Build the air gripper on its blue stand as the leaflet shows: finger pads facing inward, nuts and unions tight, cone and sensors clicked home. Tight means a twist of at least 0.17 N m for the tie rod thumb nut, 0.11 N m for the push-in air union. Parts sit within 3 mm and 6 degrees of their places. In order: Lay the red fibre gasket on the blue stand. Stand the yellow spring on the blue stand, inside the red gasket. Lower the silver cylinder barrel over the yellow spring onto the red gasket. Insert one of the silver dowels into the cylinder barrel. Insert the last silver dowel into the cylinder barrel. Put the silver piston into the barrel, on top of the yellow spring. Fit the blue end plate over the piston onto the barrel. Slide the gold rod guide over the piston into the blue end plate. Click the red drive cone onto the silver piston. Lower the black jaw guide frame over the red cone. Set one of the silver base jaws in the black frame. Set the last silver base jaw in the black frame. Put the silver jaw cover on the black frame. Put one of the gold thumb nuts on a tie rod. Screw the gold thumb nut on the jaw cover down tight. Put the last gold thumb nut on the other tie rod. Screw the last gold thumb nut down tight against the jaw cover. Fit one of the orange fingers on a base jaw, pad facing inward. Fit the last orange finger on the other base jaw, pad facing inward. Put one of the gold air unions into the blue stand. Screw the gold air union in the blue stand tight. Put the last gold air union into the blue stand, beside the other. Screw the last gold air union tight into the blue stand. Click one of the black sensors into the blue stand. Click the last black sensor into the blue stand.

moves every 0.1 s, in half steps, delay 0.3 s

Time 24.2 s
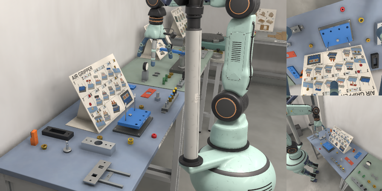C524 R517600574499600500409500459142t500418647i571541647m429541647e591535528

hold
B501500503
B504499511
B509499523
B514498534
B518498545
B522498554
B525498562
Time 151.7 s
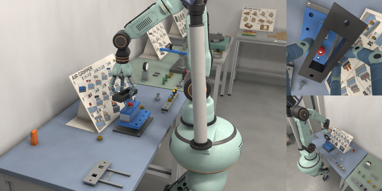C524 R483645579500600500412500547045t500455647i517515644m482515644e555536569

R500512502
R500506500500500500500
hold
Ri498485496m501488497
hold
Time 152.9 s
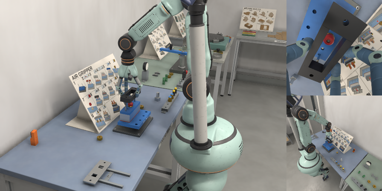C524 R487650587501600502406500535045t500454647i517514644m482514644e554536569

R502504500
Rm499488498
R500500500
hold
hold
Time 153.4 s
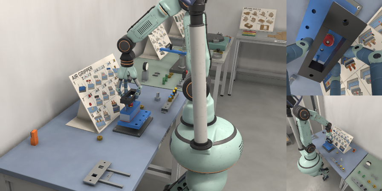C524 R487652587502600502406501534045t500454647i517514644m482514644e552536569

R502510500
R502520500502500500500
R500524500
R500522500
R502512500
R502504500
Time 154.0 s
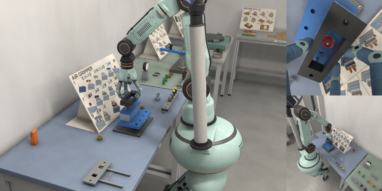C524 R487655587502600503406501534045t500454647i517514644m481514644e551536570

hold
hold
R502506500
R502516500
R502518500
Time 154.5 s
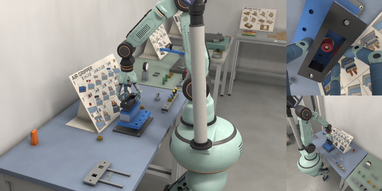C524 R487658587502600503406501534045t500454647i517514644m481514644e548537570

R502516500
R502512500
R502508500
hold
hold
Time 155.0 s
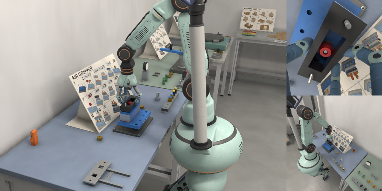C524 R487662587502600503406501534045t500454647i517514644m481514644e545537571

R500498500
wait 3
R502500500t500519496i498489497m499490498
Rt500508499i499496499m500496499
Rt500499500i501500500m499500500
Rt500497500i503501500m497501500
Rt500495500i505501500m495501500
R500500500t500491500i521509502m480508502
Rt500494500i525510502m476510502
Rt500501499i520507501m482508501
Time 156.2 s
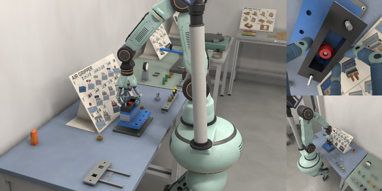C524 R487662587502600502406501534049t500452647i518516644m481516644e544538571

Rt500507499i507502500m494502500
Rt500507500i500499500
hold
hold
hold
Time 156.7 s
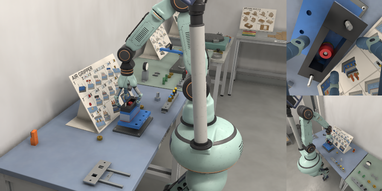C524 R487662587502600503406501534083t500448646i542525646m458525646e544538571

R500486500t500501500
R502470500t500502500
R502452500m500500501
R500440500t500500499i495497501m505497501
R500448502t500499500i490494500m510494500
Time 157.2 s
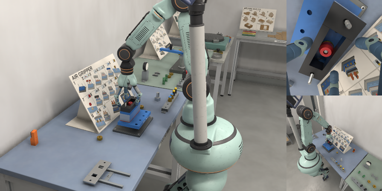C524 R487660587502600503406501534079t500452647i541524646m459524646e545537571

R505464508500496500500i490494500m510494500
R518474531500484500500i489494500m511494500
R534480558498472500500i490494500m510494500
R545494579498464500500t500504500i497498499m504498499
R552510591500458498500t500517497i485491493m515491493
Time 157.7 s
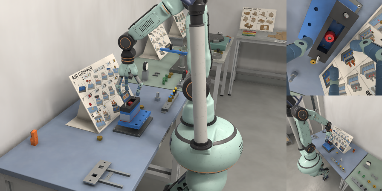C524 R488648589501600503405500531065t500452647i532518647m468518647e555536569

R556520594500456498500t500510500i496498500m504498500
R556526594500456498500t500511501
R556528594500456500500t500510501
R554530595502456500500t500505499i497498499m503498499
R554530593502456498500t500514495i482489491m519489491
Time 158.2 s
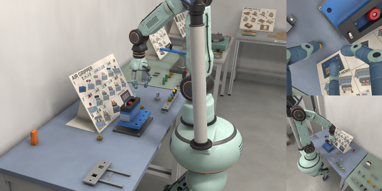C524 R501649611500600501400500495038t500464646i519511645m481511645e557535567

R556530594502456498500t500503500i501500500m499500500
R556532594500456500500t500507498i494497497m506496497
R554536593500456500500t500497503i510506505m490506505
R554542591502456500500m493504503
R552548585502460500500
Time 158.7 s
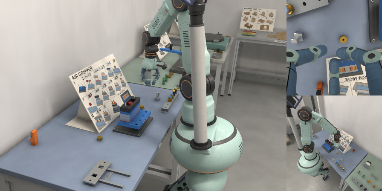C524 R516656636500600500410500456020t500477645i514508643m486508643e548537577

R541552567502468498500
R529554548502478498500
R514542525502488500500
R505528508
hold
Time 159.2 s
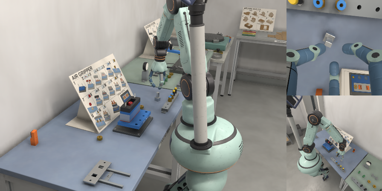C524 R529668658500600499431499427033t500475647i521512647m479512646e544544598

R500504500
hold
hold
R496514502
R494526504
R496530504
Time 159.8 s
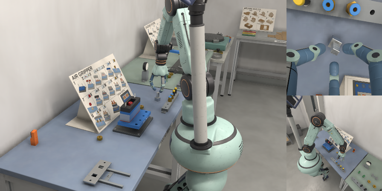C524 R530673660500600500434500425033t500475647i521512647m479512646e543547604

R498528502
R500516500
hold
hold
R500500498t500506499i495497499m504498500
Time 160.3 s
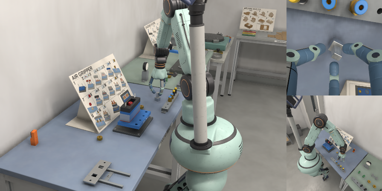C524 R529679661500600500434500425033t500475647i521512647m479512646e541549608

hold
Rt500506500i495497500m504498500
Rt500504500i496498500m504498500
Rt500504500i496498500m504498500
Rt500505500i496497500m504498500
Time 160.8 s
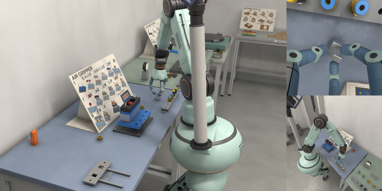C524 R529680661500600500434500425025t500480646i517510646m482511646e541549608

Rt500504500i496497500m504497500
Rt500504500i496497500m504497500
Rt500505500i499500500m501500500
Rm500501499
Rt500500499i497499499m503499499
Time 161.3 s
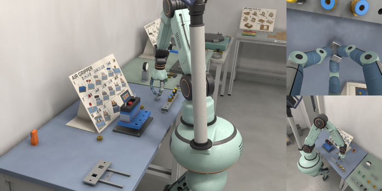C524 R529680661500600500434500425013t500487646i512507647m486508647e541549608

Rt500503498i491495496m509495496
Rt500508495i486492492m515491492
Rt500511494i484491490m517491490
Rm516492491
Ri484493491
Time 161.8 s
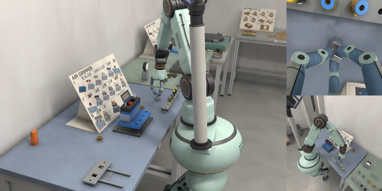C524 R529680661500600500434500425009t500490646i511506647m487507647e541549608

hold
hold
R500492500
R500482500500502500500
R495468492500504498500
R491454481500508498500
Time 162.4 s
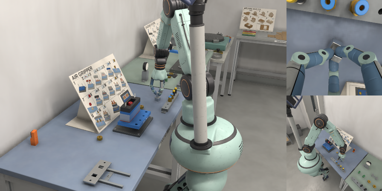C524 R529680661500600500434500425007t500491645i511504646m488506646e541550608

R477442457500518498500
R468436436500528498500
R461438422500534498500
R456444417498536498500
R456452413498538498500
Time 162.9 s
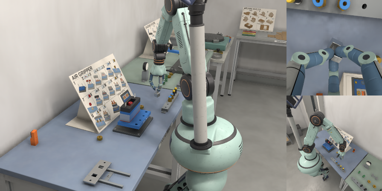C524 R527670656501600500428501430007t500491645i511504646m488506646e543545599

R454454411498540496500
R454454409498540496500i484495491m517493491
R454454409498538496500
R454454411498538498500
R454454411500540498500
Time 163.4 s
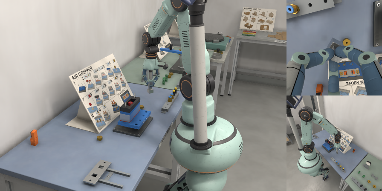C524 R515656633503600500409503458006t500491645i511504646m488506646e548537577

R452456411500540498500
R452458409498540498500
R452460409498540496500
R452468407500540496500
R452488409500538498500
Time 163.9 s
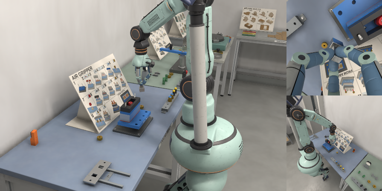C524 R503643609506600499400506494006t500491645i511505646m488506646e558535565

R456508417500536498500
R468532442498526498500
R482548467498514498500t500508496i483495491m518494490
R493542486498506500500
R498526494
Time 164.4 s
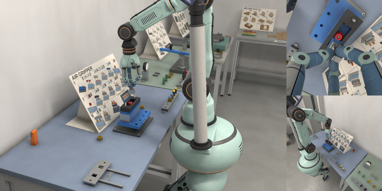C524 R491638584508600498405508530006t500491645i511505646m488506646e560535567

R500514498
R500506500
hold
hold
R500500500
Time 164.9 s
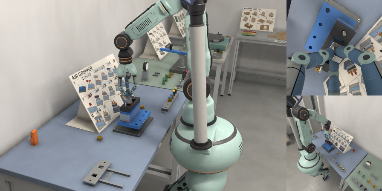C524 R489647580509600497407510536006t500492645i511505646m488506646e553536569

R502504500500500504500
R504506500500502506500
R504508500
R500508500
R494506502
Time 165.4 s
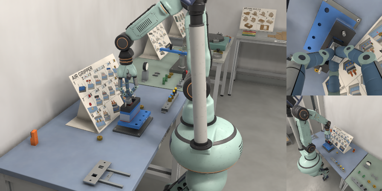C524 R489648580507600497407508536006t500492645i511505646m488506646e554536569

R492502503
R500502500502500506500
R506504498505500512500
R510506495505500514500
R508506495505500514500
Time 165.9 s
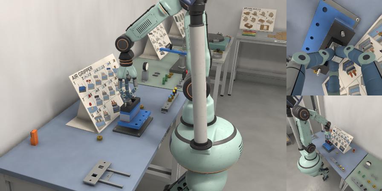C524 R488650580506600497407506537006t500492645i511505646m488506646e553536569

R508506495505500512500
R506508496
R502510498t500507497m518494490
R500512500
R500510500
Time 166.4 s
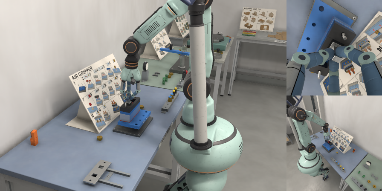C524 R490652579494600501407494537006t500492645i511505646m488506646e560535568

R500508502
R500508502i482495490
hold
hold
R500500500
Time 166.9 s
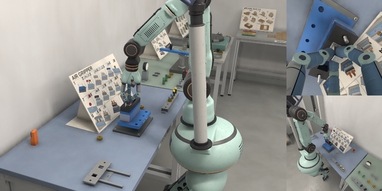C524 R490655579494600501407494537006t500492646i511505646m488506646e558535568

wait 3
Rt500505497i486496493m515495492
Rt500502499i494499498m506498498
Rt500499500i501500500m499500500
Rt500497500i502501500m498501500
Rt500495500i504502500m496502500
Rt500488500i508506499m491506499
Rt500489501m493505500
Ri504504500m497503500
hold
hold
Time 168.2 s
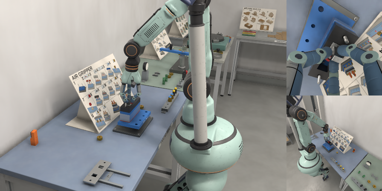C524 R490655579494600501407494537018t500485646i515508647m483509647e558535568

R500486500
R500472500t500497500i502501500m498501500
R500466500
R498464502t500498500
R491462513
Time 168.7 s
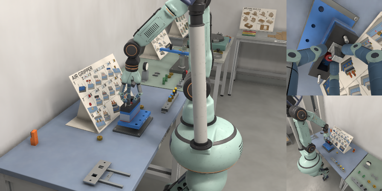C524 R490654579494600501407494537030t500478647i520512646m480512647e559535568

R480458525
R463454547500502500500
R448450566
R443454574502502500500
R445460572502502500500
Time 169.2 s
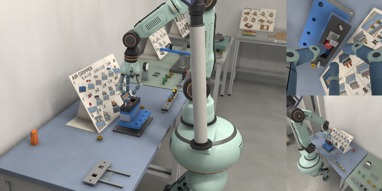C524 R488643582494600501407494537034t500475647i521513646m478513647e564535567

R456470557
R467478542502502500500
R471480540
R465476548500502502500
R450470563500502502500
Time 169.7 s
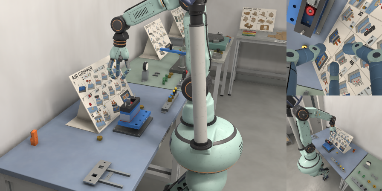C524 R474632600494600501408494538034t500475647i521513646m478513647e552536570

R439466574502502500500
R433466579502504500500
R433468577
R438474568
R446480556502502502500
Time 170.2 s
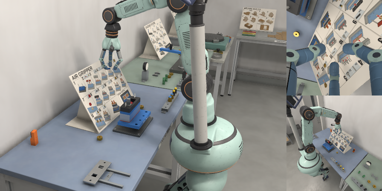C524 R463624615494600502409494540034t500475647i521513646m478513647e541539576

R458488539502504502500
R470494528
R462498537500502500500
R449502553500504500500
R446512566500506502500
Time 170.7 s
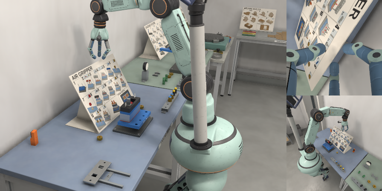C524 R447617631494600503410494543034t500475647i521513646m478513647e525547586

R452516567502506502500
R467516550502504502500
R480516533502504502500
R484530531
R482552537500504500500
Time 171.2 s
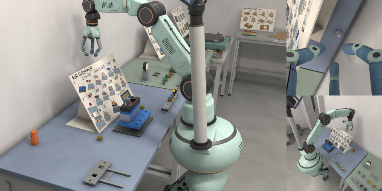C524 R435618646494600503412494546034t500475647i521513646m478513647e512559597

R482578535500504500500
R484598529
R489606521502502502500
R493608515
R497608510
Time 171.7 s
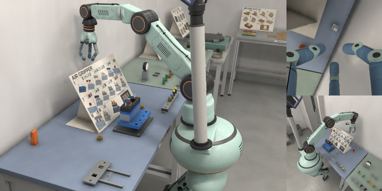C524 R430630655494600503413493549034t500475647i521513646m478513647e505569605

R498606506500502500500
R498596502
R498582500
R500556500
R500530500
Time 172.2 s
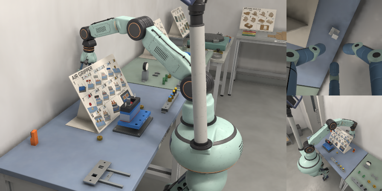C524 R428659659494600504414493550034t500475647i521513646m478513647e501577609

R502512500
R502504500
hold
hold
R496512500
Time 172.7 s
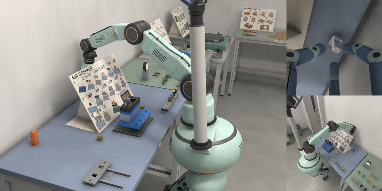C524 R428673659494600504414493551034t500475647i521513646m478513647e498582610

R492526501500498500500
R494532500
R498530500
R500516500
hold
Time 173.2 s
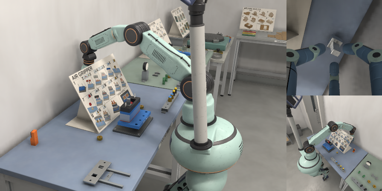C524 R427676660494600504414493550034t500475647i521513646m478513647e497584611

R500500500
Rt500505500i496497500m504497500
hold
Rt500505500i496498500m504497500
Rt500505500i496498500m505498500
Rt500505500i496498500m505498500
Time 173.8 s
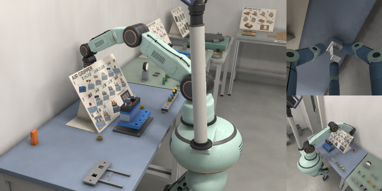C524 R427679660494600504414493550032t500476647i521512647m479512647e497586611

Rt500505500i496497500m505498500
Rt500505500i496497500m505497500
Rt500505500i496497500m505497500
Rt500505500i495498500m501499500
Rt500501499i498499499m503498498
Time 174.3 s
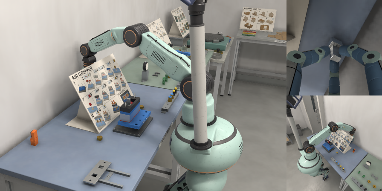C524 R427679660494600504414493550017t500485647i515508647m486509647e497586611

Rt500505497i492496496m509495495
Rt500508495i488494492m513493492
Ri489494493m512494493
Ri489495494
hold
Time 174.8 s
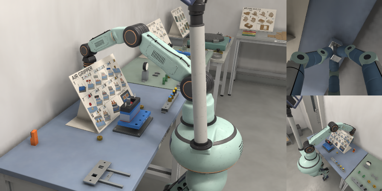C524 R427680660494600504414493550010t500489646i512506647m488506647e497586611

hold
R500490500
R500478500
R500462500
R502444500
R502420498t500508496i487495493m513494493
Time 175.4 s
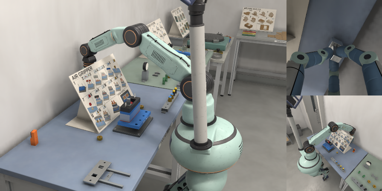C524 R427679660494600504414493550009t500489646i512506646m489506646e497585611

R504400496t500509495i486494492m514494492
R505392492t500510495i484493491m516493491
R507392489
R509394485
R513394481
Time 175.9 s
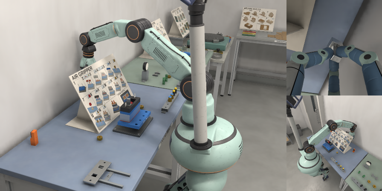C524 R427661659494600504414492550008t500490646i512506646m489506646e500578609

R516396475
R520400467
R525408460
R529418458500498498500
R526442464
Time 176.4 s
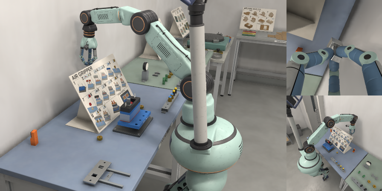C524 R431632655493600504414492550008t500490645i512506646m489506646e506567603

R518464471
R520472471498500498500
R528470462
R542468445
R560474432500498498500
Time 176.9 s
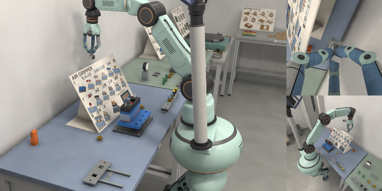C524 R437614645494600504413493549008t500490645i512506646m489506646e514557596

R569500429
R566528439498498498500i483494491
R553540458
R538540475m517494492
R529536482
